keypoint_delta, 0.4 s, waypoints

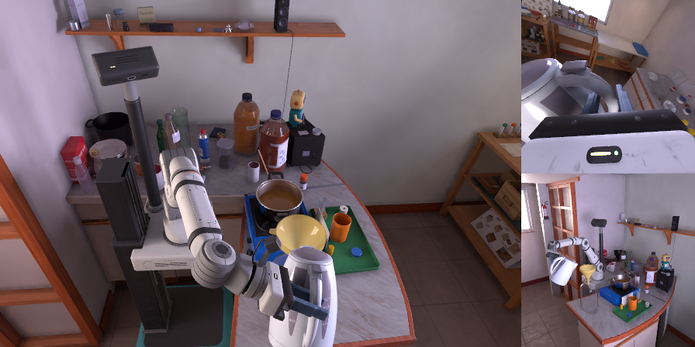R 137 612 338, 91 38 -16, 1 -43 -90, 29. Base. Camera 2037, 2 63 77, 100 -4 0

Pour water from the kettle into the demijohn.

R498486543505477467503499521 B500500500
